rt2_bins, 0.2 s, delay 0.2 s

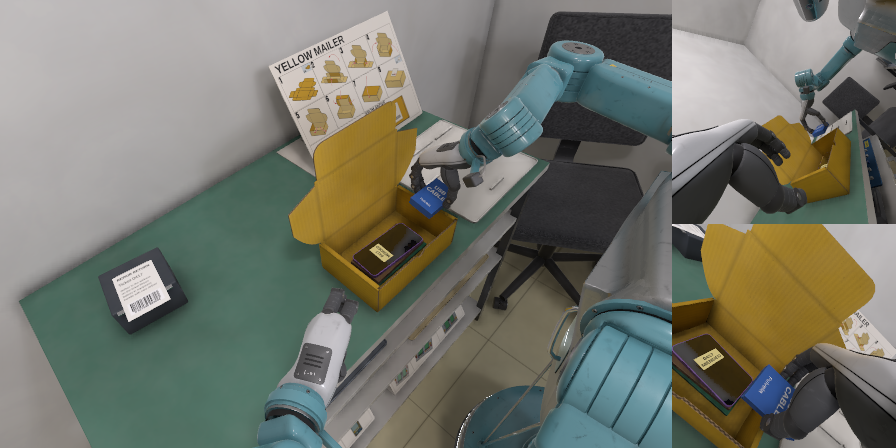R 480 -19 923, 0 0 -100, 100 -3 0, 49, tips 15 14 124, 21 78 125, 4 79 125. L 384 332 970, 32 -55 -77, -39 66 -64, 46, tips 15 -16 125, 22 -77 125, 4 -77 125. Base. Camera 181 507 1471, 51 -45 -73, -71 -70 -6

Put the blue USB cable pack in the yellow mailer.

0 128 128 128 128 128 128 163 128 128 128 128 128 128 128 128 128 128 128 128 128 128 128 132 128 128 128 128 128 128 128 128 128 128 128 128
